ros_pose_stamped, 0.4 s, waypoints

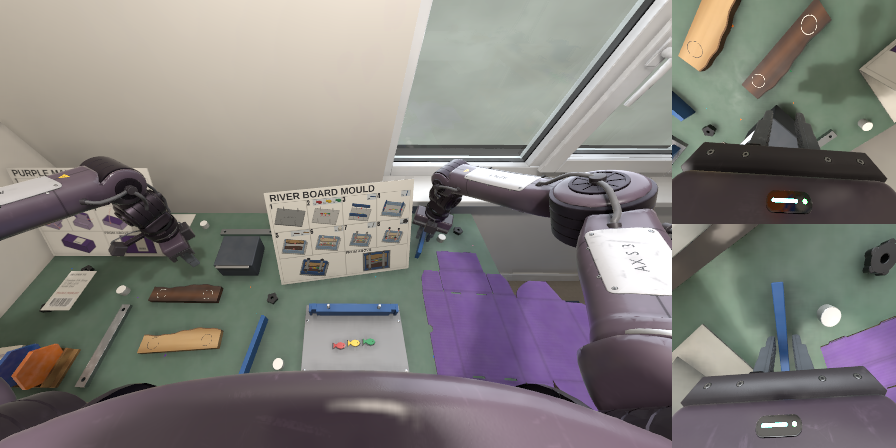R 586 -312 29, 0 0 -100, -40 -91 0, 24. L 443 407 133, 0 0 -100, 77 64 0, 32. Base. Head 0 52. Camera 132 1 690, 61 0 -79, 0 -100 0
right_pose: {position: {x: 0.5862, y: -0.3115, z: 0.0291}, orientation: {x: 0.979, y: -0.206, z: 0.000, w: 0.000}}
right_gripper: {position: 0.0235}
left_pose: {position: {x: 0.4427, y: 0.4073, z: 0.1335}, orientation: {x: -0.424, y: -0.906, z: 0.002, w: 0.001}}
left_gripper: {position: 0.0317}
base: {forward: 0.0000, left: 0.0000, turn_left: 0.000}
head: {pan: 0.001, tilt: 0.909}

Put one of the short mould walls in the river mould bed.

right_pose: {position: {x: 0.5864, y: -0.3112, z: 0.0290}, orientation: {x: 0.979, y: -0.202, z: 0.001, w: 0.000}}
right_gripper: {position: 0.0000}
left_pose: {position: {x: 0.4419, y: 0.4067, z: 0.1343}, orientation: {x: -0.430, y: -0.903, z: -0.001, w: 0.000}}
base: {forward: -0.0004, left: 0.0000, turn_left: 0.000}
